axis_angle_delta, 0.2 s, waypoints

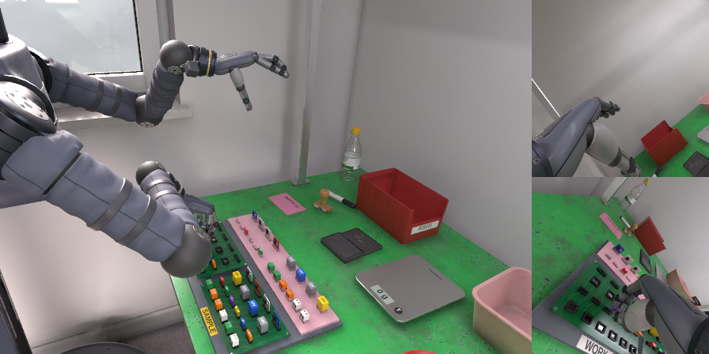R 411 -15 804, 2 -23 -97, 100 -5 4, 1, tips 15 38 124, 24 54 125, 7 54 125, -10 42 56, -22 42 51. L 587 -26 1191, 64 -18 -74, -72 20 -67, 96, tips 15 12 123, 21 -106 124, 4 -106 125, -13 -107 122, -28 -104 102. Base. Camera 164 -823 1421, 42 78 -46, 89 -46 3

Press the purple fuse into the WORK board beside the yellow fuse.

right position: 0.0 0.1 -0.3; rotation: -0.69 -0.68 0.23 0.1; gripper: 0.0; thumb: 0.2 1.9 -0.8; index: -0.2 -0.9 -0.4; middle: -0.1 -1.0 -0.5; ring: 0.0 0.1 0.0; little: 0.0 0.0 0.0
left position: 0.0 0.0 0.0
